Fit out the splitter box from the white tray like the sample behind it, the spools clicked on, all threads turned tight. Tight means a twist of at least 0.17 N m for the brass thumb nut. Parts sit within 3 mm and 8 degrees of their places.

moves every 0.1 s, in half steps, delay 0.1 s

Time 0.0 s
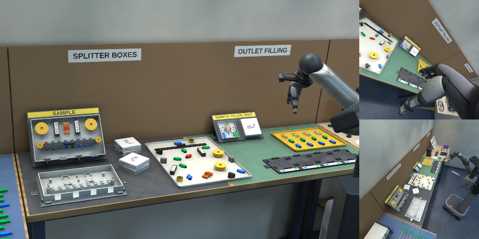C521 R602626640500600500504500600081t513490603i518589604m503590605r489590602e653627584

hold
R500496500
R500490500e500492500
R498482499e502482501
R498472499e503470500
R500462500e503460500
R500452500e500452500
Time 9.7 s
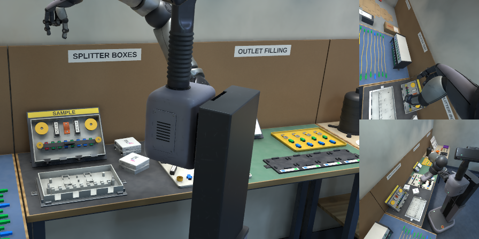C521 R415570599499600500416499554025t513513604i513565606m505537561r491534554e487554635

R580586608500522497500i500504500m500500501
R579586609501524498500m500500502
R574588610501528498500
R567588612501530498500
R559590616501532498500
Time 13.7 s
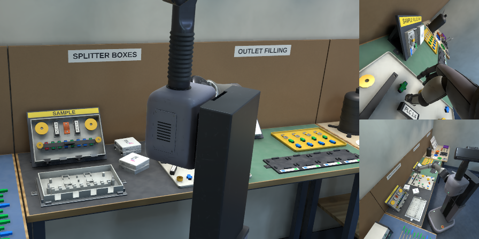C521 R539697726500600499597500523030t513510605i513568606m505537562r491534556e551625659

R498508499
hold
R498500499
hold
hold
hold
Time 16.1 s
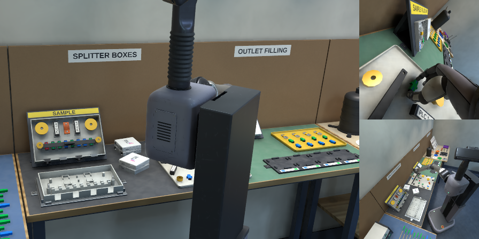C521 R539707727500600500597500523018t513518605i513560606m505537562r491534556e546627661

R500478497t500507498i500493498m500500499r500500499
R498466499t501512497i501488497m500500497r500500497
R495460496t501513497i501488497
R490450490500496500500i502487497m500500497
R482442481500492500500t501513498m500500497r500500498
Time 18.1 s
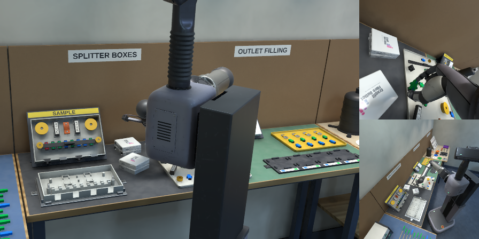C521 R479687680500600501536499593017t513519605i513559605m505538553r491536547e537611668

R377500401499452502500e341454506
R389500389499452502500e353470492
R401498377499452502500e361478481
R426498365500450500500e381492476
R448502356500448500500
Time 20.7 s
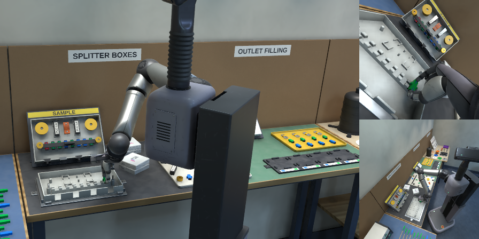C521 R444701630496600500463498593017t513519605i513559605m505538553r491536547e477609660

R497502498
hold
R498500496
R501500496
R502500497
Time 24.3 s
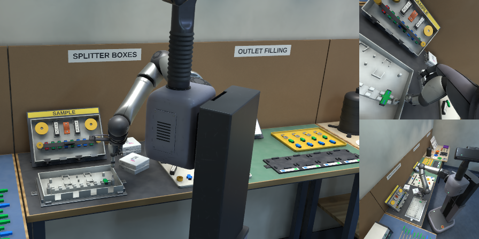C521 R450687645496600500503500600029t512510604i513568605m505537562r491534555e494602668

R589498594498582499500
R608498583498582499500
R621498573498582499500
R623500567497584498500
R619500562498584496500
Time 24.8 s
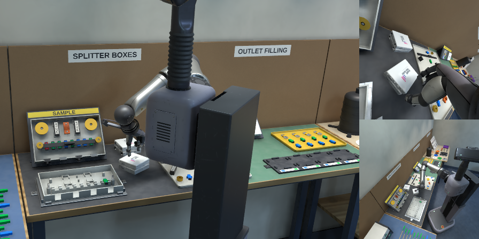C521 R471687664497600500560502580030t512510604i513569605m505537562r491534555e519605671

R610500565498582496500
R599500571500582497500
R591500578500582497500
R588502583500582497500
R583514579500578497500
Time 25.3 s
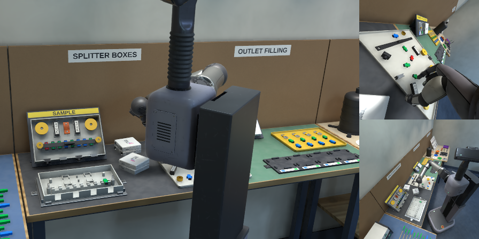C521 R494687679498600500595502530030t512510604i513569605m505537562r491534555e540613667

R577534574500572497500
R559550557501558498500
R538554538501538498500
R519544521501520498500
R508530506
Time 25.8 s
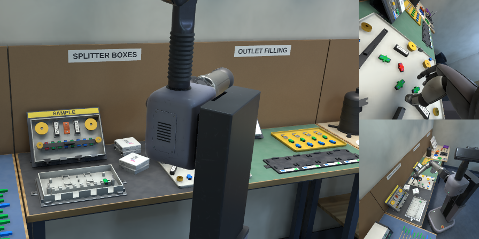C521 R507696692500600499599500487030t512510604i513569605m505537562r491534555e539613667

R503516500
hold
R498502499
R498500499
hold
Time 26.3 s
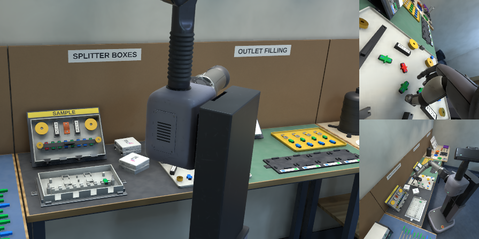C521 R508699693500600500599500485030t512510604i513569605m505537562r491534555e538613668

hold
R500502503
R499508507
R498518509
R498528506
R500534503
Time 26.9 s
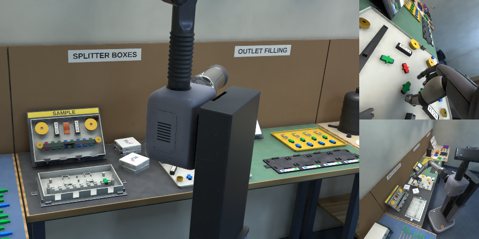C521 R508701694500600499599500485030t512510604i513569605m505537562r491534555e534612669

R500534500t500505500i500496500
R500526500i500495500
R500518497t500505500i500495500
R498508499t500504500i500495500
Rt500504500i500495500
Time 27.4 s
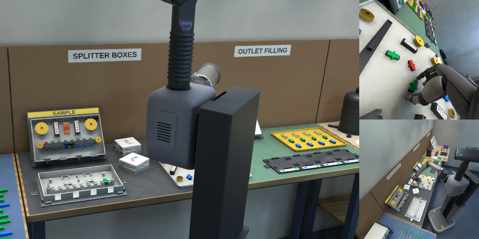C521 R508707695500600500599500485023t513514604i513564605m505537562r491534555e529611670

Rt500504500
R498496499t500504500i500495500
R498478499t500504500i500495500
R497454495500498500500t500501500i500499500
R481424479502486501500t500505499i500495499m500500499
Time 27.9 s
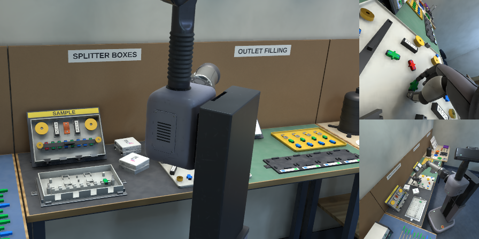C521 R507705695500600499599500485018t513518605i513560606m505537562r491534555e532611669

R462406462500470500500t501510498i501490498m500500497r500500498
R433410439500450500500t501513497i502487497
R410428420501434498500m500500497r500500497
R393456407501422498500t501514497i502487497m500500497
R386478399501416498500r500500498e409462524
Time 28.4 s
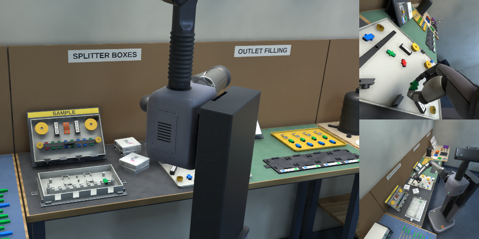C521 R496689684500600500599500516016t513519604i513559605m505537559r491534553e535610669

R386494396500414500500m500500497r500500498
R386500393499414502500r500500498
R384500395499414502500
R383498396497414500500m500500498r500501498
R383498396498416499500
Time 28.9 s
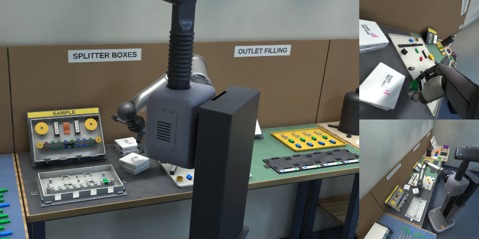C521 R471687663500600501570500571016t513519604i513559605m505537555r491534550e507603671

R381500395498416499500
R386500393500414500500m500501498r500501498e374494456
R388500393499414502500
R390498394499414502500
R390502397499416502500
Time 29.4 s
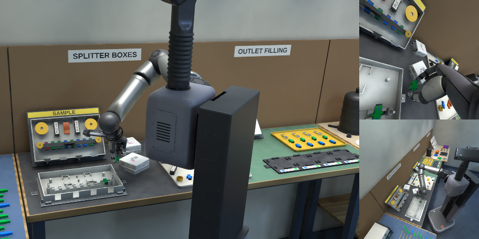C521 R446688641500600500514500599017t513519604i513559605m505538553r491535547e480600662

R400520405499422502500
R412542417500434500500
R440556444500454500500
R467558468499474502500e467544474
R487544487
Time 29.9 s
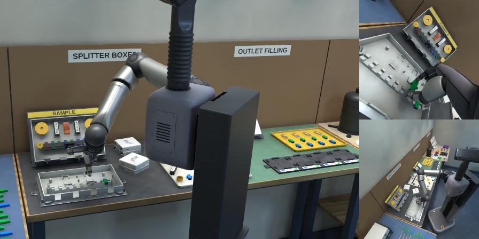C521 R428693625501600500467500595017t513519604i513559605m505538552r491535547e467603652

R498526496
hold
R501504498
hold
hold
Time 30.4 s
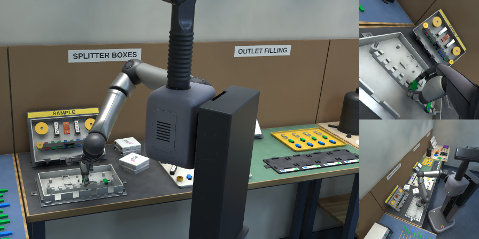C521 R426699623500600500463500593017t513519604i513559605m505538552r491535547e465607651

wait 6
R500502500504498501500
R500506500507498501500t503513497r500501500
R503508500
R503506500
R501504498
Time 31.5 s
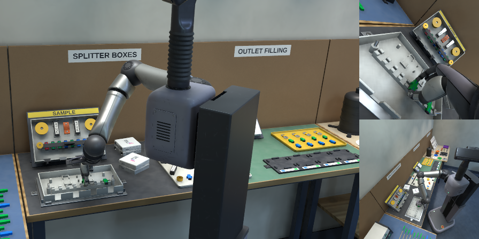C521 R426701624500600502462498593017t514519604i513559605m505538552r491536547e464608650

R498502499
Rt500513497
R497502498
R498500496
R501500496
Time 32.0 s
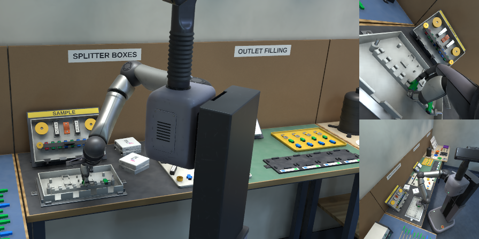C521 R426701623500600503462497593017t514519604i513559605m505538552r491536547e463608649

R504500498
R504500501
R500500503
hold
R497500500
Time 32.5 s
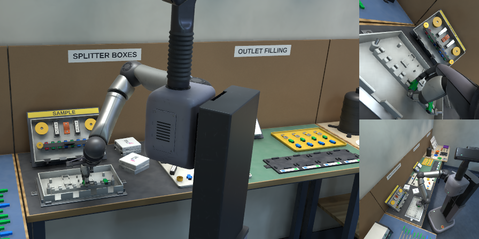C521 R426701623500600502462498593017t514519604i514559605m505538552r491536547e464608649

R497500498
R498500496
R501500496
R502502497
R503502500
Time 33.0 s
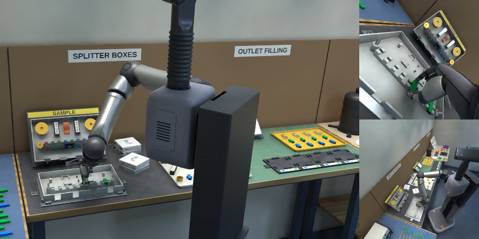C521 R426701623500600503462497593017t513519604i514559605m505538552r491536547e463609649

hold
R500500500
hold
hold
R501502498
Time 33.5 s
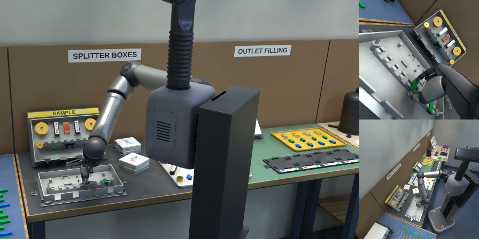C521 R426702623500600503462497593017t513519604i514559605m505538552r491536547e463609649

R501504498t500510498i500490498
R501504498t500503499i500497499
R501504498t500499500i500501500
Rt500498500i501502500
Rt500497500i501503500
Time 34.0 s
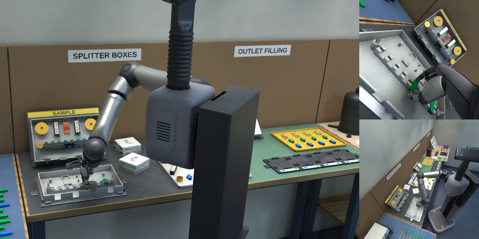C521 R426703623500600503462497593019t513517604i513561606m505538552r491536547e463609649

Rt500496500i500504500
Rt500496500i500504500m500499504r500499504
Ri499503500m500500505
Rt499499500m500500505r500499504
R500488497m500500505r500499504
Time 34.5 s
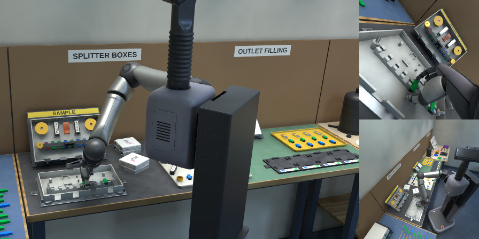C521 R426703623500600503462497593026t513513604i513565606m505537557r491535551e463610649

R500472497m500500504r500499504
R498450499m500499504
R501432498r500499502
R501428498
R501438498496500499500
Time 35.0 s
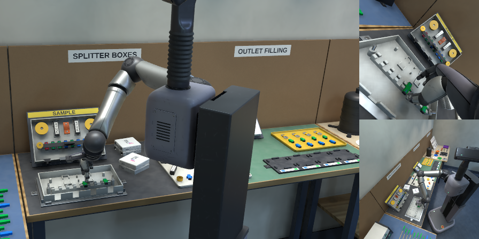C521 R426694623499600503462497593025t513513604i513565605m505536562r492534555e464605650

R500456500
R498476499496500499500
hold
hold
hold
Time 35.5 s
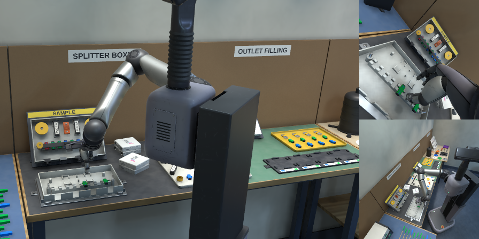C521 R426687623500600500462500593025t512513604i513565605m505536562r492533555e468599652

hold
Rt500497501i500504501m500500504
Rt500490501i502512501m499504519
Rt500483500i504516500m499523536
Rt500480498i506517498m500544537
Ri505513498m501548524
Rm501532507
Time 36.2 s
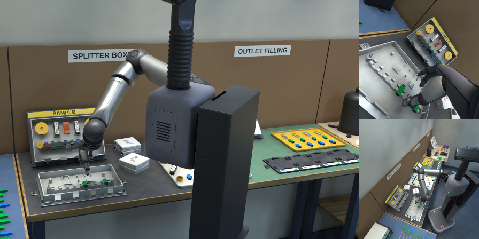C521 R426687624500600500462500593067t512495605i517584605m504565602r492533555e468599652

Rm501516500
hold
hold
hold
R520496511500512500500t500508501i501496501m500495500e513506513
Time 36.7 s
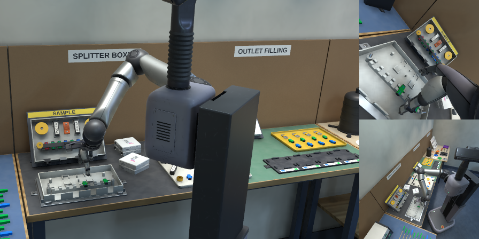C521 R426688624500600500462500593081t512490603i519589604m506589605r492533555e468599652

R543496526500526500500t500509501i501488501m500487500
R573496550500546500500t500508501i500488501
R593498572500562500500t500506500i500496499m500494500
R604498591500576500500t500503500i500500499
R608498602500584500500t500506500i500499500m500497500
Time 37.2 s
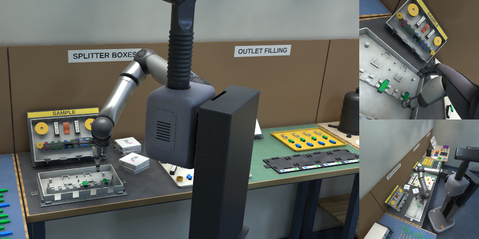C521 R441687635500600500496500600064t513501604i520578605m506577605r492533555e478599660

R610498609501586498500t500502500m500498500e612508556
R615498609501584498500e630514552
R620498606501582498500i500499500
R628500599501578498500
R634498589501576498500
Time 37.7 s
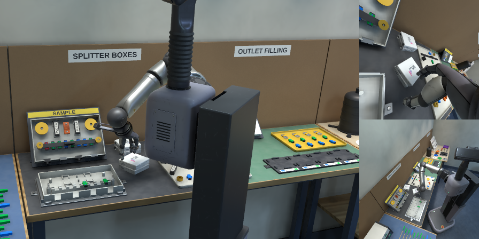C521 R466687658500600500554500584060t513503604i520576605m505575605r492533555e506602670

R638498580501574498500
R643500568500572500500
R643500558500572500500
R643502558500574500500e668588437
R641502564501576498500
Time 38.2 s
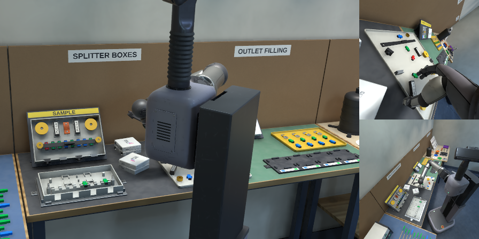C521 R496687674499600499590501543060t513503604i520576605m505575605r492533555e543615665

R641502574500578497500e605548433
R639500583500580497500e575514447
R637498589501582498500e549492465
R634498594502582497500
R631500592501582498500
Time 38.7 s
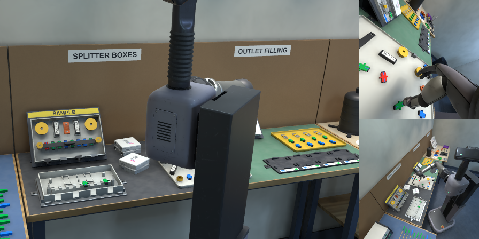C521 R526687691500600499599500485060t513503604i520576605m505575605r492533555e560620654

R627506588501578498500
R608524576503568500500
R587542561503554500500
R556552542503536500500
R533552526501522498500
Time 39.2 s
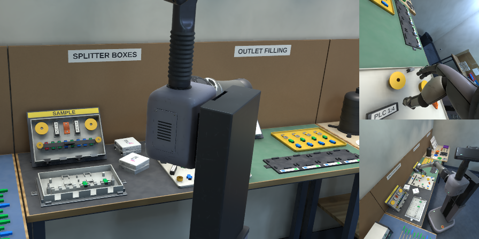C521 R548694706499600499581500442060t513503604i520576605m505575605r492533555e556620657

R516536512
R506520505
R502508501503500500500
R498504499
hold
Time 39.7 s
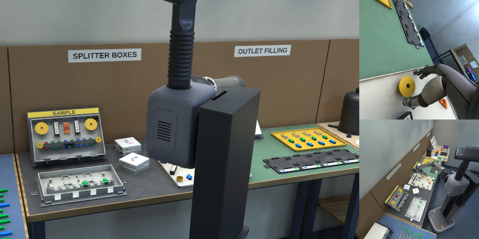C521 R550699708500600500579500438060t513503604i520576605m505575605r492533555e552619660

hold
hold
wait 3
R498496496
hold
hold
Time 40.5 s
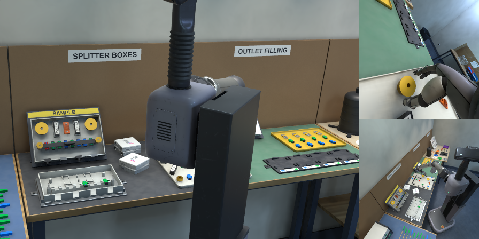C521 R550699708500600500579500438060t513503604i520576605m505575605r492533555e552619660

hold
R498498499
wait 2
R502502501
R505508504
R503518505
R503524505
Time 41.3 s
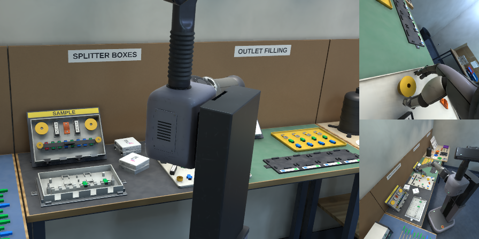C521 R550700708500600500579500438060t513503604i520576605m505575605r492533555e550619661

R502528501
R502524501
R502518501e447474524
R500510500t500504500i500496500m500496500e457482519
R501506498t500505500i500495500m500495500e474492510
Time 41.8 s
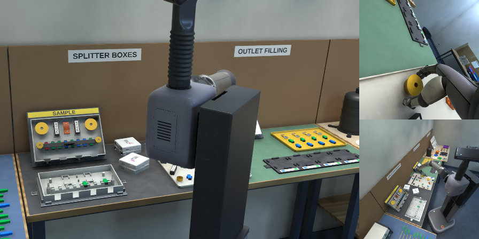C521 R551706709500600500579500438060t513503604i520576605m505575605r492533555e540614666

Rt500505500i500495500m500495500e488498506
Rt500505500i500495500m500495500
Rt500505500i500495500m500495500
Ri500495500m500495500
Rt500504500i500495500m500495500
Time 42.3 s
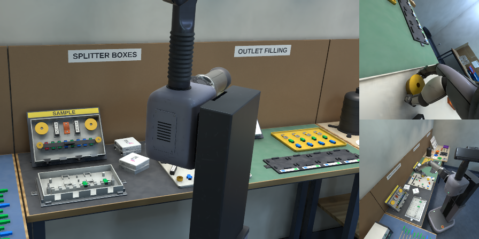C521 R551707709500600500579500438046t513510604i520569605m505568605r492533555e539614667

Rt500504500i500495500m500495500
Rt500504500i500495500m500495500
R498492496t500499500i500498500m500501500
R498486496t500505500m500499500
R498484496t501510499i500497499m500497499r500500498e533514488
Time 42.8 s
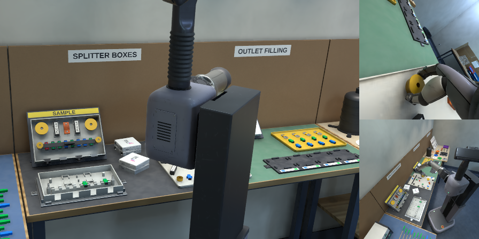C521 R551706709500600500579500438039t513512605i520563605m505564605r492533555e542615666

R498482496t501515498i499495499m500494499e530514488
R498478496t501512498i499494499m500494498r500500497e530512485
R497468495t501512498i499492499m500492498e543520475
R484446488r500500498e552520470
R466426478500500500500r500500498e556518462
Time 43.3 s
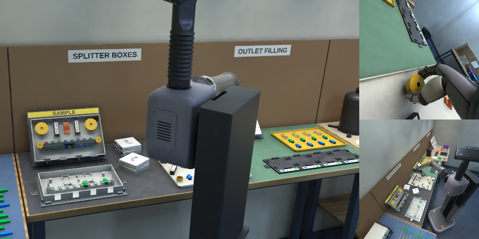C521 R550702709500600500579500438036t513515604i520563605m505563605r492534552e550619661

R433416462501498498500r500500498
R401424444501496498500
R374448430t500513498r500501498e502488501
R360472422500496500500e477482520
R354490417497494500500
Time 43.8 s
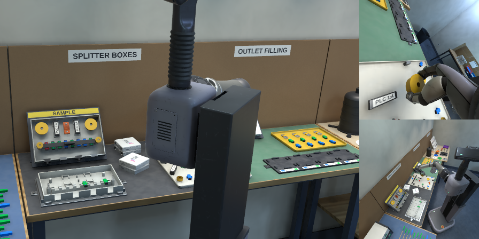C521 R533688700500600501580501440036t513514604i520563605m506563605r492534549e555619658

R351498414497494500500r500501498
R351500414497494500500
R351500414
R352500413497496500500
R352500413497496500500
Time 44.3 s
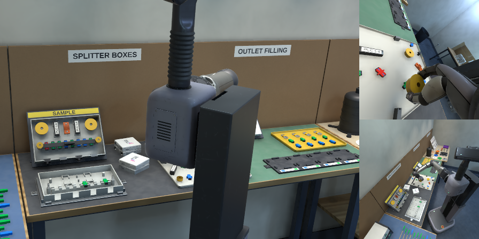C521 R505687685500600501582500443036t513514604i520563605m506563605r491535547e543613665

R355500412499496502500
R354500414499496502500
R354500414499496502500
R352500413497496500500
R352500413499496502500e352500477
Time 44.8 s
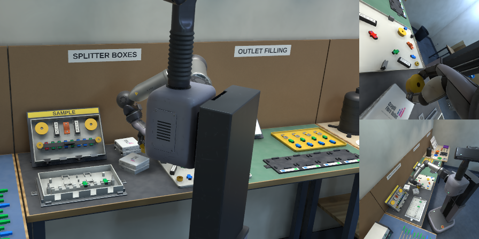C521 R470687666500600501584500446036t513514604i520563605m506563605r491535547e507604671

R355504412499496502500e357512465
R369524421500496500500
R387544430500496500500
R423560452
R458562472
